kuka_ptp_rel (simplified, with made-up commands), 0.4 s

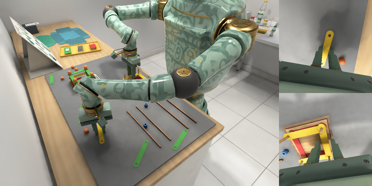R joints 97 31 -98 124 -129 101 54, 375 -91 56, 0 0 -100, 15 -99 0, 30. L joints 88 19 -84 55 112 -103 -32, 631 175 23, 0 0 -100, 99 -15 0, 17. Torso joints 280. Base. Camera 665 624 550, -33 -70 -63, -90 44 -2

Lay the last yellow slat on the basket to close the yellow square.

R: PTP_REL {A1 6.49, A2 3.19, A3 4.73, A4 -2.25, A5 6.86, A6 5.14, A7 -2.78}
R: GRIP(32.9)
L: PTP_REL {A1 4.24, A2 3.56, A3 0.30, A4 11.29, A5 5.68, A6 -6.81, A7 4.93}
L: GRIP(9.9)
